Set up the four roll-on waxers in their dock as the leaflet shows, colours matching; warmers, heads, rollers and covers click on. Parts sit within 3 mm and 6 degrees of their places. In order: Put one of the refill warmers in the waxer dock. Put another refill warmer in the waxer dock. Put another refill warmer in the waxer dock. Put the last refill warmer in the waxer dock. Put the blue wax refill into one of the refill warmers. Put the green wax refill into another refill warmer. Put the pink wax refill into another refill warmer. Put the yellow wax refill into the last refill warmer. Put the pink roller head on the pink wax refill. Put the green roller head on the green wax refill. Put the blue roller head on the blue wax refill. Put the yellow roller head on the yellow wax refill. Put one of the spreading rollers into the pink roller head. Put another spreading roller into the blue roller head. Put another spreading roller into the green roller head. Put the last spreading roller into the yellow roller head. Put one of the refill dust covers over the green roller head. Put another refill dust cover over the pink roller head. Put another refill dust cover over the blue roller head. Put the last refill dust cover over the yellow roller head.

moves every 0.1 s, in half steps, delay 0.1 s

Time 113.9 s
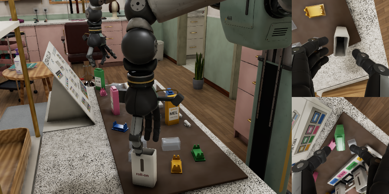C522 R440583571500600500558500581038t500471644i523600632m500527647r477603629e508490599 L496587389500600500471500404048t500534645i523468647m500468647r477468647e567492400

hold
hold
hold
L501498502
R503498503 L501498506
hold
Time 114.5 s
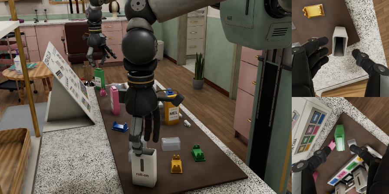C522 R440583571500600500558500581038t500471644i523600632m500527647r477603629e508490599 L496587389499600500471500404048t500534645i523468647m500468647r477468647e567492401

R503500503
L504500501
R504498501
hold
L504504501
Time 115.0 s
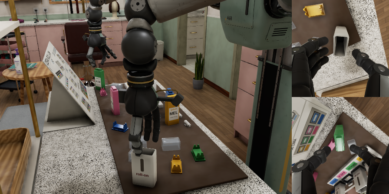C522 R440583572500600500558500581038t500471644i523600632m500527647r477603629e508490599 L496587389500600500471500404048t500534645i523468647m500468647r477468647e567492401

L506512501500500498500
L506522501
L504530501
L502530500e489530502
L501528502t500498500i500502500m500502500r500502500
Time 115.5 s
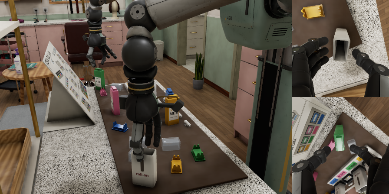C522 R440583572500600500558500581038t500471644i523600632m500527647r477603629e508490599 L497593389501600500471500404048t500534645i523468647m500468647r477468647e566496400

L502520500t500494500i500506500m500505500r500505500
L501510502t500491500i500509500m500508500r500508500
L501502502t500489500i500511500m500511500r500510500
Lt500489500i500506500m500511500r500511500
L504500501t500494500i500506500m500505500r500505500
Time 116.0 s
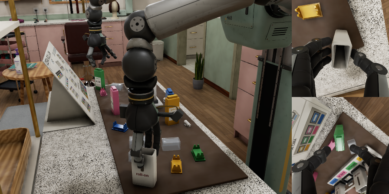C522 R440583572500600500558500581038t500471644i523600632m500527647r477603629e508490599 L497597389500600500471500404031t500526646i523477647m500476647r477476647e566498400

Lt500494498i500504499m500502499r500502499
Lt500483493i500509497m500508497r500507497
Lt500473488i500514495m500513495r500513495
Lt500471486i500516494m500515495r500515495
Lt500470486i500517494m500516495r500516495
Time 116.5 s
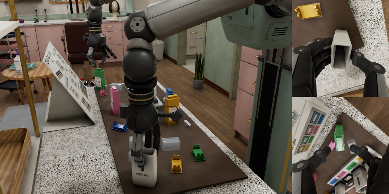C522 R440583572500600500558500581038t500471644i523600632m500527647r477603629e508490599 L497597389500600500471500404028t500524645i523478647m500478647r477478646e566498400

Lt500470486
hold
hold
L505478514500502500500
L504458534500506500500
L503448563500512502500
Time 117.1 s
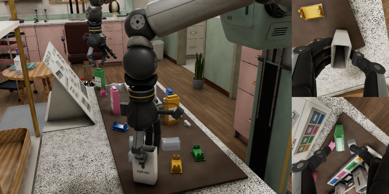C522 R440583572500600500558500581038t500471644i523600632m500527647r477603629e508490599 L497593393500600501469501405028t500523645i523478647m500478647r477478646e567496400

L505450588500518500500
L504456604500520500500
L503466606500520500500e482476522
L503472606500522498500e476476529
L505474606500522498500e474480531
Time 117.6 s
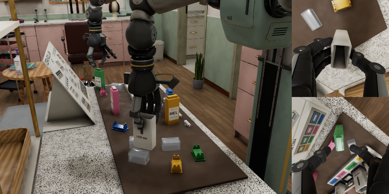C522 R440583572500600500558500581038t500471644i523600632m500527647r477603629e508490599 L497583416500600500454500411028t500523645i523478647m500478647r477478647e567490401

L505474606502520500500e472484532
L505474608502522500500
L505474608502522500500
L505476604502520499500e466468556
L505476606502522499500e466464562
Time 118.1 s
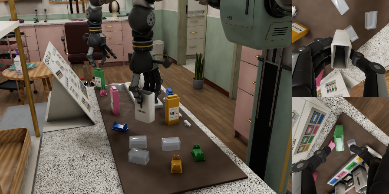C522 R440583572500600500558500581038t500471644i523600632m500527647r477603629e508490599 L497577445500600500437500422028t500523645i523478647m500478647r477478647e560485410

L505474606500522500500e466474562
L505474606500522500500
L504474604502520500500
L505476604502520499500
L505476604500522498500
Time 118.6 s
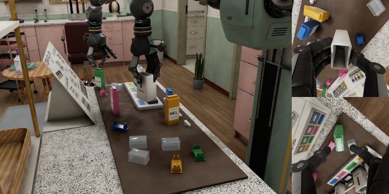C522 R440583572500600500558500581038t500471644i523600632m500527647r477603629e508490599 L497571474501600501423501436028t500523645i523478647m500478647r477478647e551477426

L504476604500522500500
L505478606502522500500e481476586
L505484606502522500500m500517494e486472593
L505490604502520500500e486486591
L505496606502522500500
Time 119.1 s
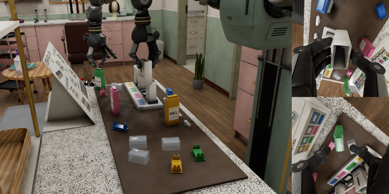C522 R440583572500600500558500581038t500471644i523600632m500527647r477603629e508490599 L497566504502600500411502454028t500523645i523478647m500478647r477478647e545472448

L504498602502522500500
L505502598502520500500
L503508587500518500500
L505524565500514500500
L504544542501508502500
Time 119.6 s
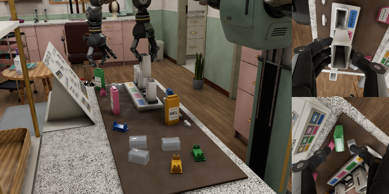C522 R440583572500600500558500581038t500471644i523600632m500527647r477603629e508490599 L497567530502600500404502471028t500523645i523478647m500478647r477478647e542474472

L505566522502504500500
L503574511502504500500
L502564507
L503544505
L503520503
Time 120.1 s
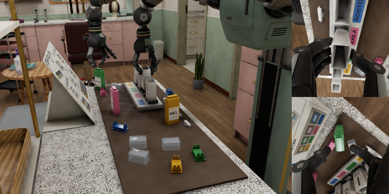C522 R440583572500600500558500581038t500471644i523600632m500527647r477603629e508490599 L497584536502600501403502475028t500523645i523478647m500478647r477478647e539484479

hold
hold
hold
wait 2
L503496497
hold
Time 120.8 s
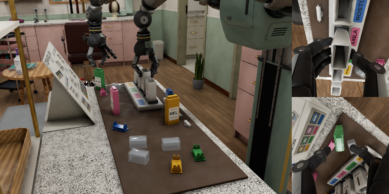C522 R440583572500600500558500581038t500471644i523600632m500527647r477603629e508490599 L497586536502600501403502475028t500523645i523478647m500478647r477478647e538486479

hold
hold
L504504499
L506508499498500500500
L504510499
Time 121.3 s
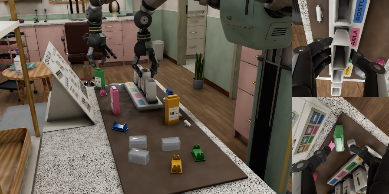C522 R440583572500600500558500581038t500471644i523600632m500527647r477603629e508490599 L498587536502600501403502475028t500523645i523478647m500478647r477478647e538486479

L502508499
L503508497
L505512497
L504516499
L502520499
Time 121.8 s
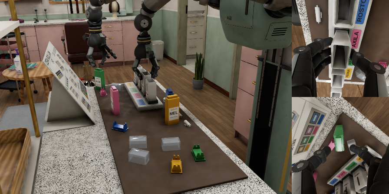C522 R440583572500600500558500581038t500471644i523600632m500527647r477603629e508490599 L498590536502600500403502475028t500523645i523478647m500478647r477478646e538488480

L502520499
L505522497
L503524497
hold
L503510497
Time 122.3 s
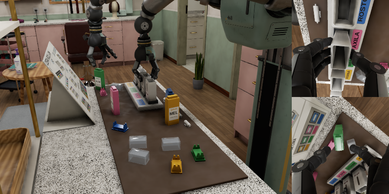C522 R441583572500600500558500581038t500471644i523600632m500527647r477603629e508490599 L498592536502600501403502474027t500523644i523478646m500478646r477477646e537490480

L505500497
L505494497
L505490497
hold
hold
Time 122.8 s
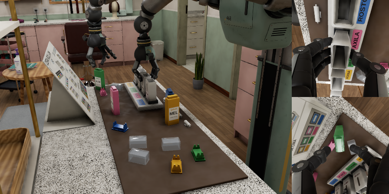C522 R440583572500600500558500581038t500471644i523600632m500527647r477603629e508490599 L498592536502600500403502475028t500523644i523478647m500478646r477477647e537490480

L503490497
hold
L503492497t500477490i500513496m500512496r500512496
L503496497t500492498i500505499m500504499r500504499
L503498497t500501500i500499500m500499500r500499500
hold
L503500497i500499500m500499500r500499500
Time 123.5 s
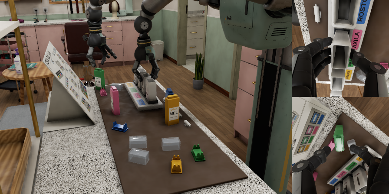C522 R440583572500600500558500581038t500471644i523600632m500527647r477603629e508490599 L498592536502600500403502475030t500524645i523477647m500477647r477477647e537490480

L503498497t500500499i500499500r500499500
Lt500502500i500497500m500497500r500497500
Lt500507500i500493500m500493500r500494500
Lt500509500i500493500m500493500r500493500
Lt500507500
hold
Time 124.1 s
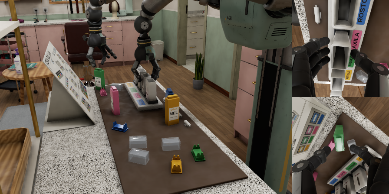C522 R440583572500600500558500581038t500471644i523600632m500527647r477603629e508490599 L498592536502600500403502475046t500532645i523469647m500469647r477469647e537490480

hold
Lt500506502i500489501m500494501r500490502
Lt500520504i500471502m500480503r500470501
Lt500533503i500444491m500467502r500446492
Lt500533500i500446485m500466499r500441481
Lt500526496i500460482m500476496r500460482
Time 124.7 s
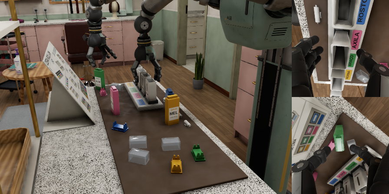C522 R440583572500600500558500581038t500471644i523600632m500527647r477603629e508490599 L498592536502600500403502475095t500556649i523428647m500443650r477428646e537490480

Lt500516496i500482489m500488497r500483489
Li500491492r500493494
Lt500504498
L505494495t500499499m500502500
L511480482500502502500t500495500m500505500
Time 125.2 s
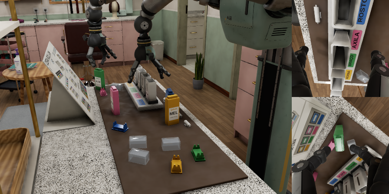C522 R440583572500600500558500581038t500471644i523600632m500527647r477603629e508490599 L498592536502600500403502475126t500576645i523401632m500426647r477399630e537490480

L520464462500504502500t500492500m500508500
L532456438502504500500t500490500m500510500
L539456417502506500500t500490500m500510500
L546468404500508500500t500491500m500511500
L549484401500508500500t500493499m500510499
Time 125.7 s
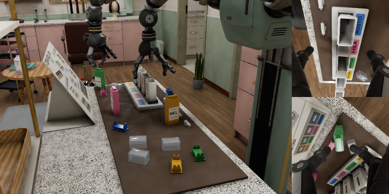C522 R440583572500600500558500581038t500471644i523600632m500527647r477603629e508490599 L505582521501600501402501479106t500563645i523402633m500440647r477398629e540480458

L549494401500506500500t500494499m500511499e523480405
L549496401500506500500t500494500m500511500
L545498408500508500500t500493500m500511500
L541500415t500492500m500511500
L532502436498504500500t500491500m500511500
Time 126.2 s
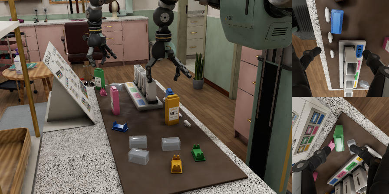C522 R440583572500600500558500581038t500471644i523600632m500527647r477603629e508490599 L516581497500600501401500485083t500555645i523402633m500454647r477398629e546476437

L523504456498504500500t500491500m500512500
L512502478t500491500m500512500
Lt500491500m500505500
L502498500t500491500m500505500
Lt500491500
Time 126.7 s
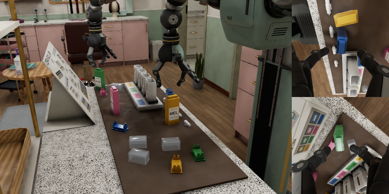C522 R440583572500600500558500581038t500471644i523600632m500527647r477603629e508490599 L521582487500600500401500488055t500542645i523402633m500470647r477398629e551476428

Lt500490500
Lt500499500
Lt500492498i500497497m500514496r500502502
Lt500498499i500496496m500501500r500499500
Lt500495500i500495496m500498501
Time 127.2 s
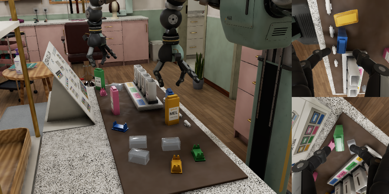C522 R440583572500600500558500581038t500471644i523600632m500527647r477603629e508490599 L521582487500600500401500488042t500534645i523402633m500475646r477398630e551476429

Lt500497501i500496496
L500500498
L499504498t500498500i500496496
L499508498i500496496
L500514498i500496496
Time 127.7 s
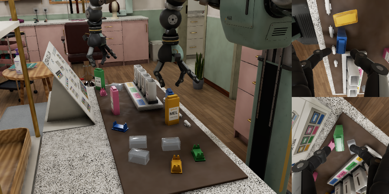C522 R440583572500600500558500581038t500471644i523600632m500527647r477603629e508490599 L521582487500600500401500488038t500530645i523402633m500474647r477399630e550476429

L502522499e493510504
L502526499
L502524499
L502520499t500497500i500495496m500504500
L502516499t500493500m500507500
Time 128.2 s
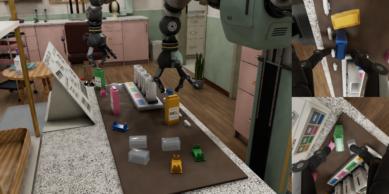C522 R440583572500600500558500581038t500471644i523600632m500527647r477603629e508490599 L520588487500600500401500488038t500529645i523402633m500474647r477399630e548479430

L502510499t500490500m500510500
Lt500489500m500511500
Lt500490500m500506500
Lt500497499m500506498
Lt500487494i500501501m500524489r500501501
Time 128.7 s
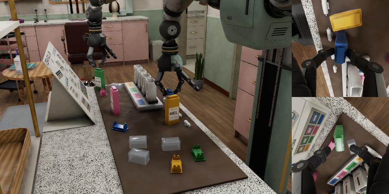C522 R440583572500600500558500581038t500471644i523600632m500527647r477603629e508490599 L520591487500600500401500488020t500520646i523398630m500482648r477399630e548481430

Lt500477488i500505504m500538477r500504504
Lt500473486i500508506m500540475r500507506
L501486502t500473485i500507506m500541473r500508506
L496464507i500506505r500507505
L490440516500498500500i500507504m500542473r500506504
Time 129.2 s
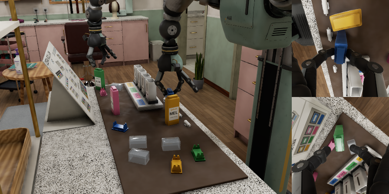C522 R440583572500600500558500581038t500471644i523600632m500527647r477603629e508490599 L520589487500600500401500488017t500518644i523406636m500483646r477406637e548479430

L485418527500496500500t500474487r500507504
L479404536500496498500i500503502r500507504e511450530
L478404540500496498500r500507504e512448536
L475414543500494500500r500506503
L469436552500492500500
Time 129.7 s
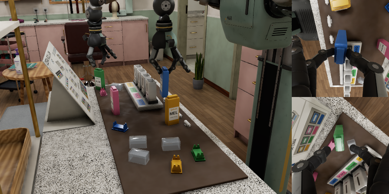C522 R440583572500600500558500581038t500471644i523600632m500527647r477603629e508490599 L515569495501600500401501485017t500518644i523415642m500484646r477415642e551468436

L463462561500492498500r500504502
L458484570500492498500r500504502
L462496565500492500500
L474498549502494500500
L485498529502496500500
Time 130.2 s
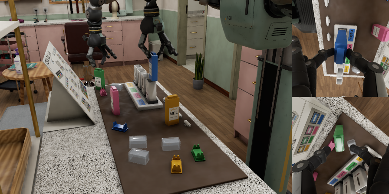C522 R440583572500600500558500581038t500471644i523600632m500527647r477603629e508490599 L504559513502600501403502477017t500518644i523414642m500484646r477422645e546467456

L496498509
hold
hold
hold
L504504499500498500500
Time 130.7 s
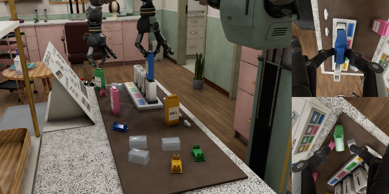C522 R440583572500600500558500581038t500471644i523600632m500527647r477603629e508490599 L502559515502600501403502475017t500518644i523414642m500484646r477422645e546467457

L504510499500498498500
L504512499
L502510499
L502512499
L504514499
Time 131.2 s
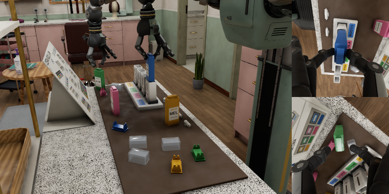C522 R440583572500600500558500581038t500471644i523600632m500527647r477603629e508490599 L503562516503600501403503475017t500518644i523414642m500484646r477422645e545469457

L504524499
L502536499e490518506
L502544499
L502548499
L503548497
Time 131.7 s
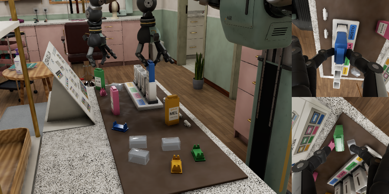C522 R440583572500600500558500581038t500471644i523600632m500527647r477603629e508490599 L503570516503600501403503475017t500518644i523414642m500484646r477422645e543473458

L502542499
L504532499
L504524499
L502518499
L502512499
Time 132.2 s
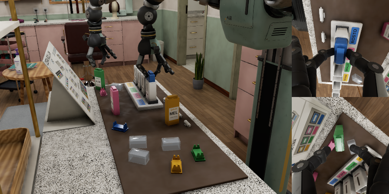C522 R440583572500600500558500581038t500471644i523600632m500527647r477603629e508490599 L503581516503600501403503475017t500518644i523413642m500484646r477422645e540480458

hold
hold
hold
R505506497500498500500 Lt500480491i500498499m500534481
R505514495 L502498499t500493498i500499500m500513496
